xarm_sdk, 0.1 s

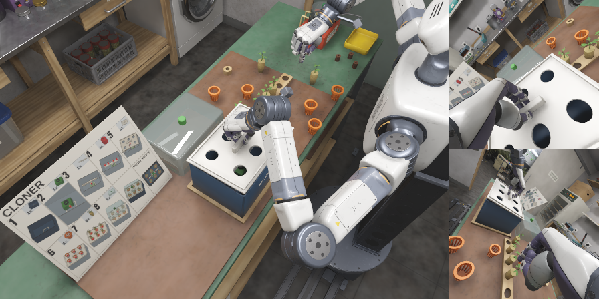R 418 -106 217, 13 22 -97, 48 84 26, 0, tips 21 44 80, 18 48 125, 6 44 75, -10 40 66, -23 38 59. L 472 284 197, -7 4 -100, -97 23 7, 8, tips 16 -35 125, 23 -59 125, 4 -57 125, -10 -43 56, -22 -42 51. Base. Camera 252 856 1022, 25 -51 -82, -90 -43 -1
right.set_servo_cartesian([417.7, -106.3, 217.2, 165.0, 0.0, 150.3])
right.set_gripper_position(0)
right.move_thumb(20.7, 44.1, 80.2)
right.move_index(17.7, 47.7, 124.5)
right.move_middle(6.1, 43.5, 74.5)
right.move_ring(-9.9, 39.9, 66.1)
right.move_little(-22.6, 38.3, 59.5)
left.set_servo_cartesian([472.0, 284.3, 197.3, 175.8, 1.5, -103.7])
left.set_gripper_position(71)
left.move_thumb(15.8, -35.0, 124.6)
left.move_index(22.7, -58.8, 124.9)
left.move_middle(3.7, -57.2, 125.2)
left.move_ring(-10.0, -43.0, 55.7)
left.move_little(-22.0, -41.8, 50.6)
base.move(0.0, 0.0, 0.0)

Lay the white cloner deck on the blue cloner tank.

right.set_servo_cartesian([417.1, -106.2, 217.5, 165.0, 0.1, 150.3])
right.move_thumb(21.5, 44.3, 80.1)
right.move_index(17.3, 48.4, 124.2)
right.move_middle(6.1, 43.2, 75.1)
right.move_ring(-10.1, 39.8, 66.5)
right.move_little(-22.6, 38.4, 59.4)
left.set_servo_cartesian([470.2, 286.5, 191.1, 178.0, 0.5, -103.7])
left.set_gripper_position(0)
left.move_thumb(19.1, -63.4, 112.4)
left.move_index(21.6, -47.7, 120.8)
left.move_middle(5.5, -43.2, 118.2)
left.move_ring(-10.1, -43.2, 55.6)
left.move_little(-21.6, -41.9, 50.5)
base.move(0.0, 0.1, 0.0)
